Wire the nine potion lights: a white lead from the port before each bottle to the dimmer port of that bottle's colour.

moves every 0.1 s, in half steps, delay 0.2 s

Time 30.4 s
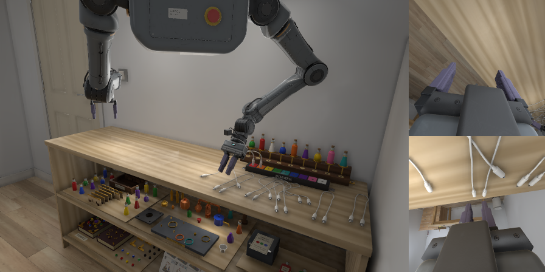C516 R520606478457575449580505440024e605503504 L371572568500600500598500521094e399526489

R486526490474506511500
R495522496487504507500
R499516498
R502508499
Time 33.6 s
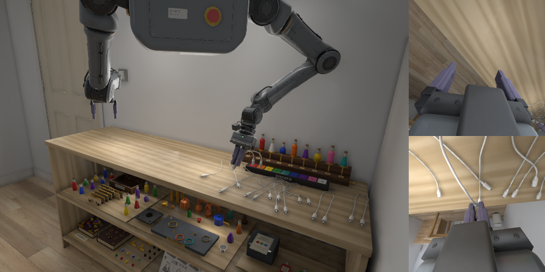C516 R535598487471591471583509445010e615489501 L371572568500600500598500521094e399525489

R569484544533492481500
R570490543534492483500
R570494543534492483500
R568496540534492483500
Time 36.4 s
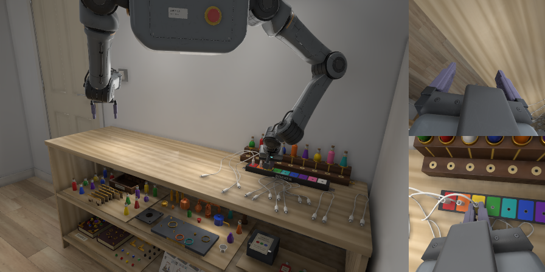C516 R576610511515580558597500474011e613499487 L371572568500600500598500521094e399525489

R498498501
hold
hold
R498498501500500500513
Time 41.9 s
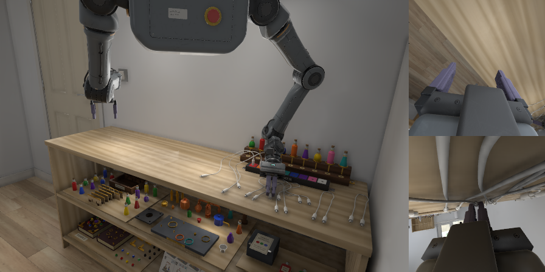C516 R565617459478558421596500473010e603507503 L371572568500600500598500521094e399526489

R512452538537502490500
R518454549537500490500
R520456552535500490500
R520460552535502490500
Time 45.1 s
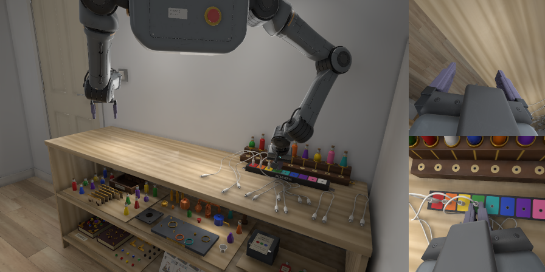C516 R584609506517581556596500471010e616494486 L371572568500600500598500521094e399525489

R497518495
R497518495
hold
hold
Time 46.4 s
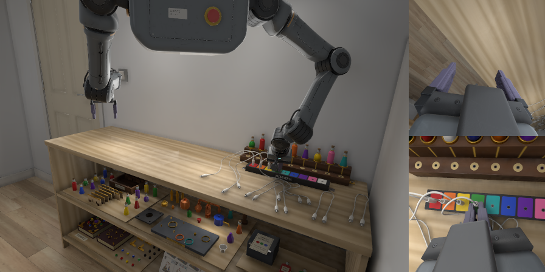C516 R584610506518581555596500470010e616495485 L371572568500600500598500521094e399525489

hold
R499498498498500501500
R497486492487504509500
R495470486474506516500
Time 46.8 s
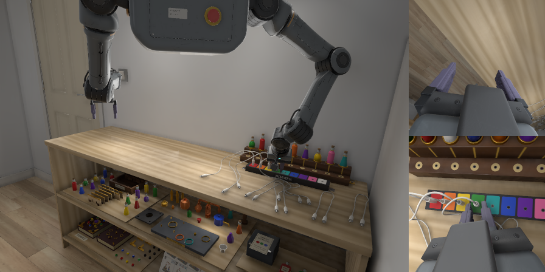C516 R584610506517581555596500470023e616495485 L371572568500600500598500521094e399525489

R492460481468508518500
R484458474467508519500
R477458467465508520500
R470460462465508520500
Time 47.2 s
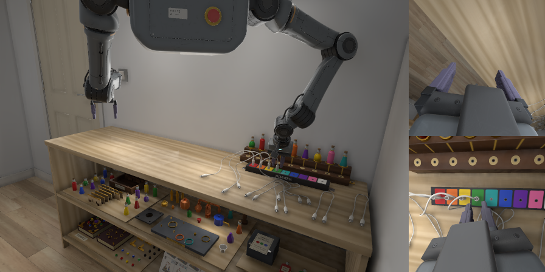C516 R582603502510592539594504465023e621482489 L371572568500600500598500521094e399525489

R467474457467508519500
R465490454467508519500
R468502452465508520500
R468510452465508520500
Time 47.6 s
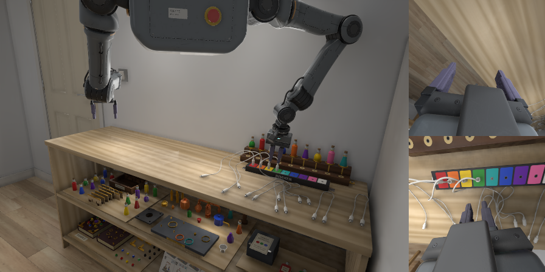C516 R576597494498599514590508458023e624467493 L371572568500600500598500521094e399525489

R467516447464508518500
R463518448466508517500
R463518448467508519500
R464518450467508519500
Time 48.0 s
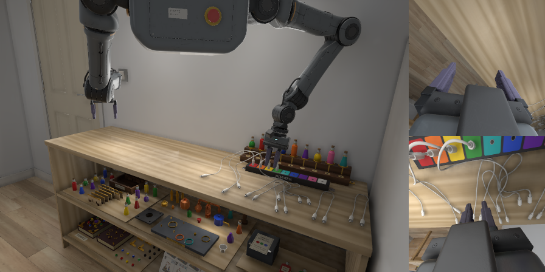C516 R568599483483598489586509450023e624467494 L371572568500600500598500521094e399525489

R465516448467508519500
R463516448467508519500
R463516445467508519500
R462514446467508519500
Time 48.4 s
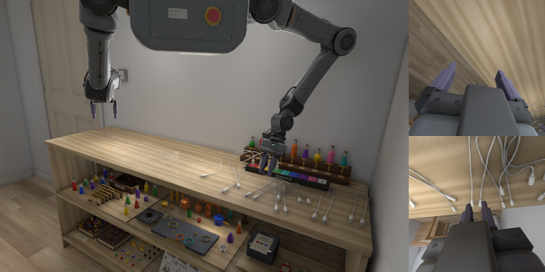C516 R560603471468589467582508443023e622475495 L371572568500600500598500521094e399525489

R464514447467506519500
R468516452467506519500e475554506
R477520465467508519500e470556509
R487524482470508517500
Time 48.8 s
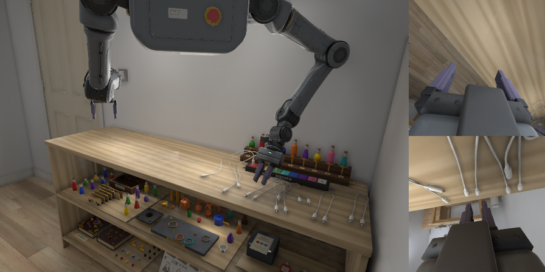C516 R552606460454572449577504437023e618486495 L371572568500600500598500521094e399525489

R495524493483504510500
R499520498
R500512500498500501500
hold
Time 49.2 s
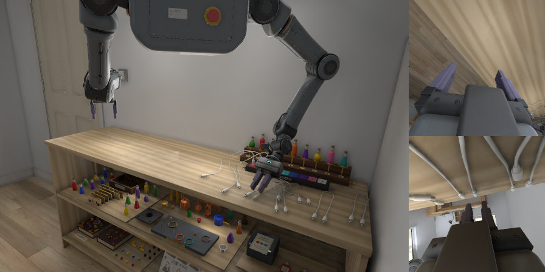C516 R549611456445558439574500433023e612498497 L371572568500600500598500521094e399525489

hold
hold
R503514500502500499500
R501528502
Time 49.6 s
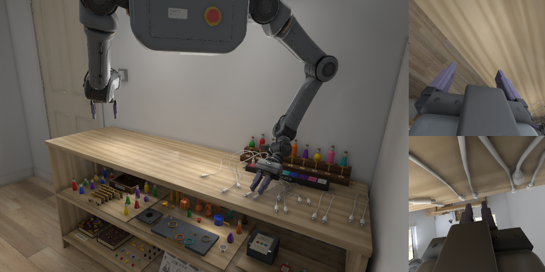C516 R549612456445557439574500433023e611499497 L371572568500600500598500521094e399525489

R500528500500502500500
R500520500
R500510500
hold
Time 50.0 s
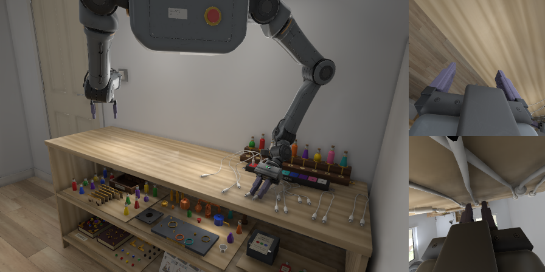C516 R550617456444557440574500432023e608503496 L371572568500600500598500521094e399525489

hold
R499504498502500499477
hold
hold
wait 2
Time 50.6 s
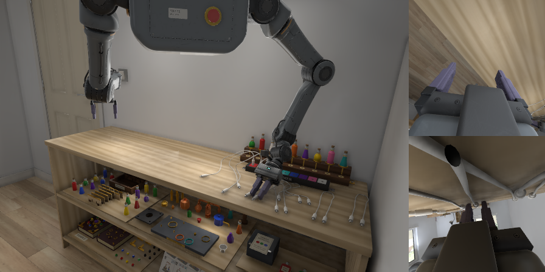C516 R550618456445558440574500432023e608503496 L371572568500600500598500521094e399525489

R497504500500500500500
hold
hold
R498490501509498496500
R500468503521494488500
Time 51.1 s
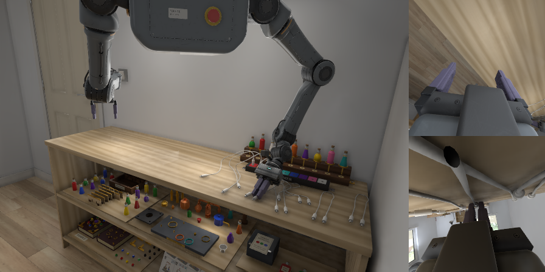C516 R550618456445557440574500432011e608503496 L371572568500600500598500521094e399525489

R511450512529494482500
R526448533533494481500
R539452544532492482500
R545454549532492482500
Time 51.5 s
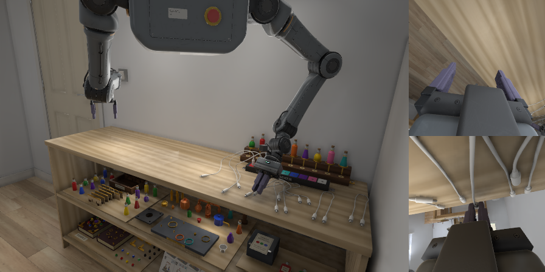C516 R551612457452570447576503435011e615494495 L371572568500600500598500521094e399525489

R546458551533494481500
R546462551533494481500
R547466552532492482500
R547470552530492481500
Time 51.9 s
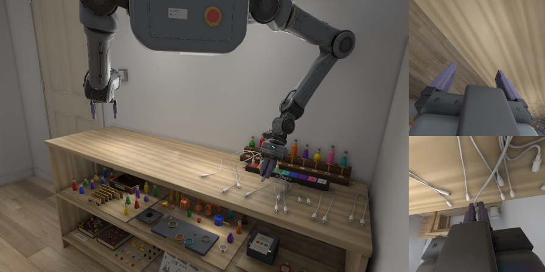C516 R560601468466587464580507441011e622476495 L371572568500600500598500521094e399525489

R547474552532492479500
R550480553533492481500
R551484554533492481500
R550488553533494481500
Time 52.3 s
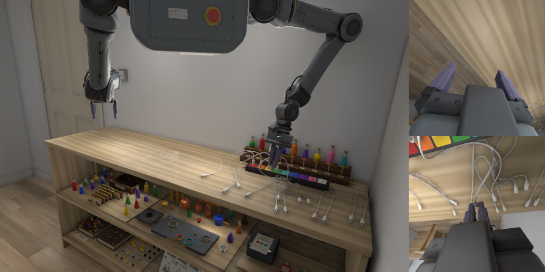C516 R571594479481597485585508447011e625463494 L371572568500600500598500521094e399525489

R549496551533494481500
R546502551533492481500
R543514546533492481500
R540526542533492481500
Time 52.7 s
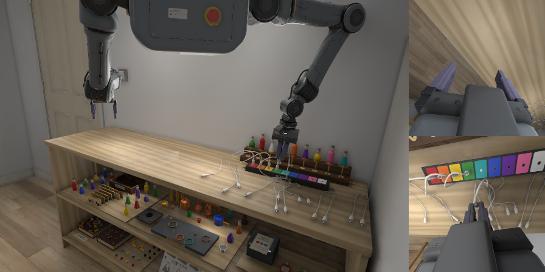C516 R582592491496600509589508454011e625457493 L371572568500600500598500521094e399525489

R533536536532492479500
R525542524532494479500
R513544511533494481500
R503542500533492481500e467616472
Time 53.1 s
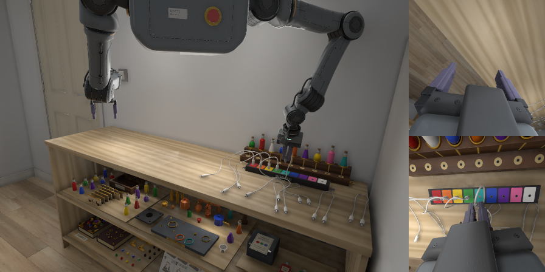C516 R591597501509594533592504462011e625467491 L371572568500600500598500521094e399525489

R497532495526494484500
hold
R497504500503500498500
hold
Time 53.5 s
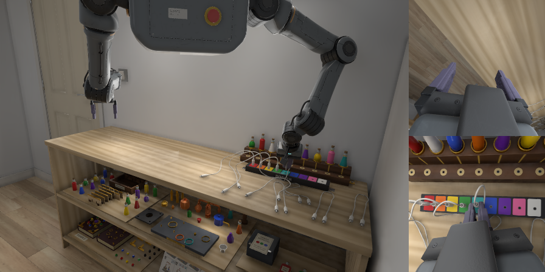C516 R593605502519582553594500467011e619488486 L371572568500600500598500521094e399525489

R497502500
hold
hold
R500510500
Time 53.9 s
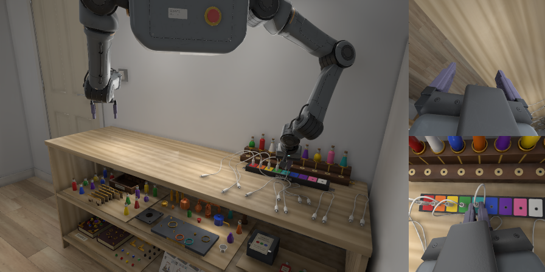C516 R592605502520581555594499467011e619490485 L371572568500600500598500521094e399525489

R499518498501500502500
R497520500
R497518500
R499516498
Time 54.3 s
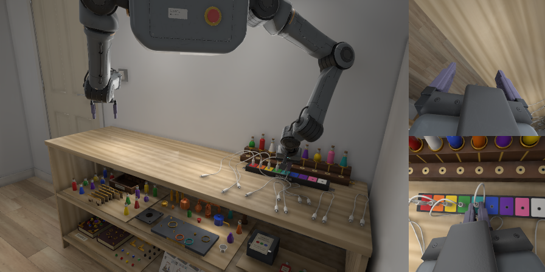C516 R592608501519581555594500467011e618491485 L371572568500600500598500521094e399525489

R498516497
R496518498
R496516498
R497514495
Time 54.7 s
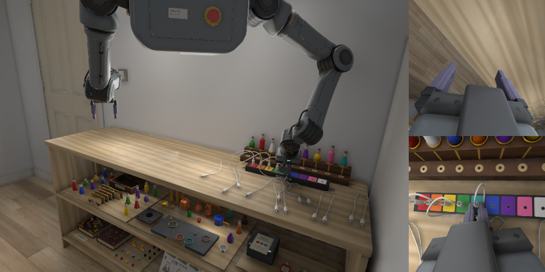C516 R592610501520580556594500467011e617494484 L371572568500600500598500521094e399525489

R498512497
R499506498
R500500500
R500498500
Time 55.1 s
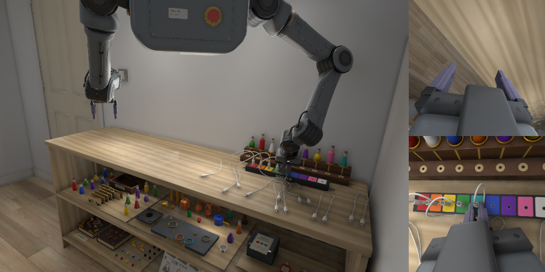C516 R592610501520580556594500467011e616495484 L371572568500600500598500521094e399525489

hold
hold
R500498500500500500513
hold
hold
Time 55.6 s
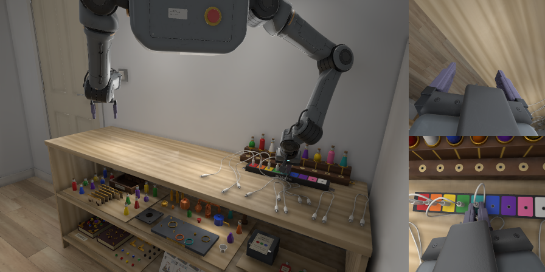C516 R592610501519581555594500467011e617493485 L371572568500600500598500521094e399526489

hold
hold
hold
R499492496492500503500
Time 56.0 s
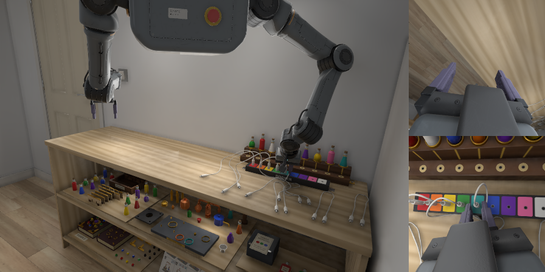C516 R592610501519581555594500467024e617493485 L371572568500600500598500521094e399525489

R496476488476498507500
R493462480465498510500
R488456469464498511500
R480456458465498513500
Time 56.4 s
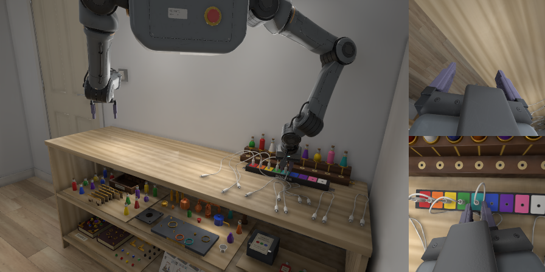C516 R592606500516588545595500467024e620487487 L371572568500600500598500521094e399525489

R477458450465500513500
R475470444462500512500
R474486443462498512500
R475500441464498511500
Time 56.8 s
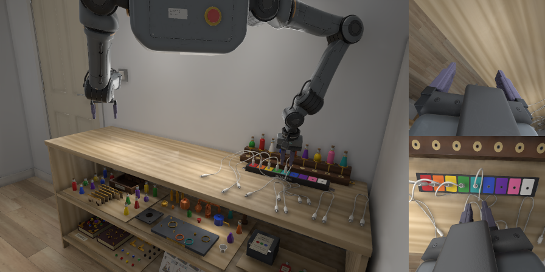C516 R587597490508598521595499468024e625468491 L371572568500600500598500521094e399525489

R475510437464498511500
R473516435462500512500
R473518435462500512500
R472518437464498511500
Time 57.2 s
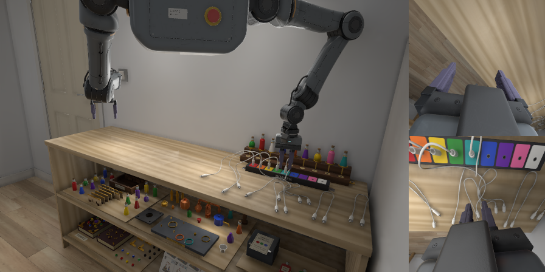C516 R582598477499600494595499469024e625463493 L371572568500600500598500521094e399525489

R471518435464498511500
R471518435464500511500
R472516434464500511500
R472514434464498511500
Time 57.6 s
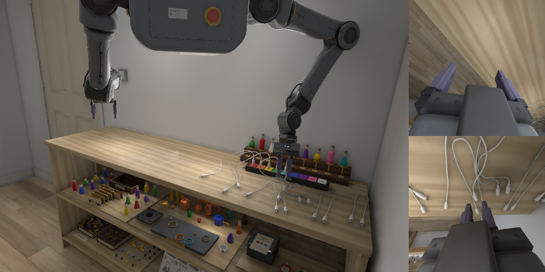C516 R576602463490594467595499470024e623471494 L371572568500600500598500521094e399525489

R472514434464498511500
R472514437464498511500e473562510
R472514437464500511500
R477518447464500511500
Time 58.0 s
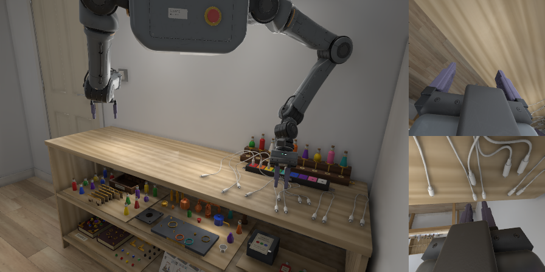C516 R569605448483580443596500471024e620483494 L371572568500600500598500521094e399525489

R486524463464498511500
R491526484471498508500
R495522496
R500516500
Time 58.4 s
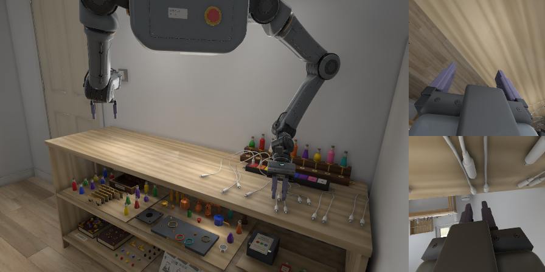C516 R565610438477560423596500472024e612498496 L371572568500600500598500521094e399525489

hold
R500502500
hold
hold
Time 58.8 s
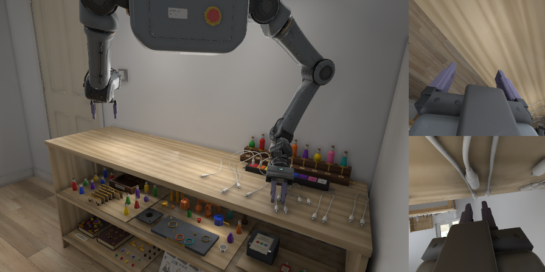C516 R565612438477558422596500472024e608503496 L371572568500600500598500521094e399525489

R501514502
R502526503
R500526503
R500520500500498500500
R500512500
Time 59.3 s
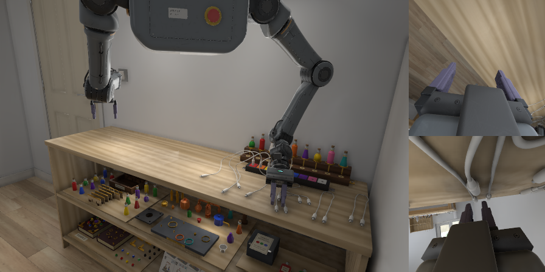C516 R565615438477558422596500472024e607505496 L371572568500600500598500521094e399525489

hold
hold
R500504500500500500477
hold
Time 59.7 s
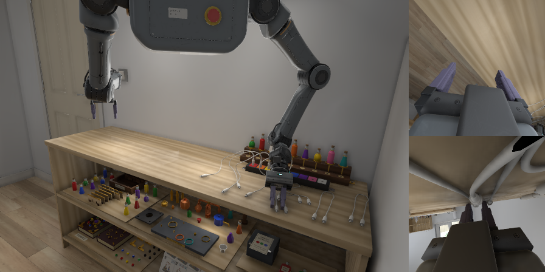C516 R565618438478557421596500473024e605507496 L371572568500600500598500521094e399525489

hold
hold
hold
hold
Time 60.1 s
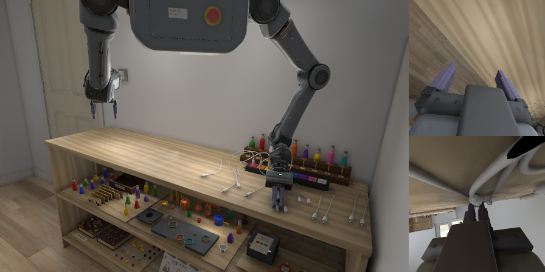C516 R565618438478557421596500473011e604507497 L371572568500600500598500521094e399525489

R500490500510500497500
R501468502524502493500
R513450515532502489500
R525448541536502489500
R532452558536504489500
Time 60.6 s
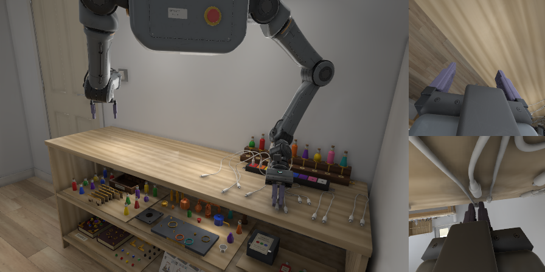C516 R565615438479564426596500473011e609502495 L371572568500600500598500521094e399525489

R537454562536504489500
R538458564536502489500
R538462564533502488500
R538466564533502488500
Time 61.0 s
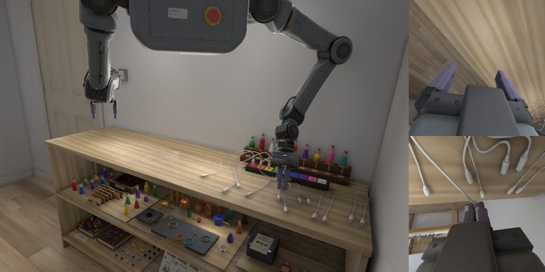C516 R572604449485583447596499470011e621481494 L371572568500600500598500521094e399525489

R538470566536502489500
R539476565536502489500
R539482565536502489500
R541488567536502489500
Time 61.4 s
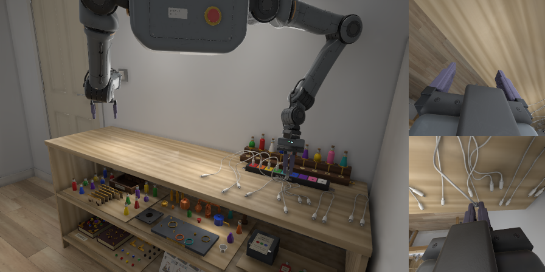C516 R580596464492595471595498469011e625464493 L371572568500600500598500521094e399525489

R541490567536502489500
R538494566535502487500
R535500563535502487500
R535512559536500489500
